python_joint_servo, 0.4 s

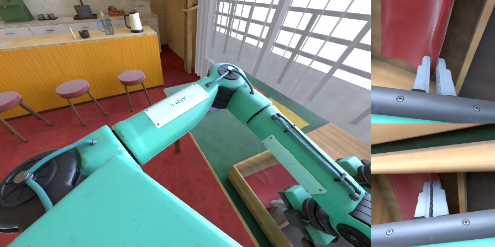R joints 80 63 -86 117 -96 68 -93, 544 -256 49, 19 27 -94, -51 -79 -33, 2. L joints 96 -12 -102 103 90 -95 82, 365 -135 48, 19 28 -94, -51 -79 -34, 10. Torso joints 538. Base. Camera 122 42 530, 58 39 -72, 55 -83 0
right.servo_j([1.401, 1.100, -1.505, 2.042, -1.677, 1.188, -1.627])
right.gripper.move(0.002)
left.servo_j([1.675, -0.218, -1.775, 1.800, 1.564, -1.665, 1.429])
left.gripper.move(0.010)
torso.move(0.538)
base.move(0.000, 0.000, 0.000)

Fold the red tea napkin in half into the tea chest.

right.servo_j([1.394, 1.110, -1.504, 2.043, -1.673, 1.177, -1.637])
right.gripper.move(0.000)
left.servo_j([1.673, -0.229, -1.778, 1.796, 1.562, -1.667, 1.434])
left.gripper.move(0.006)
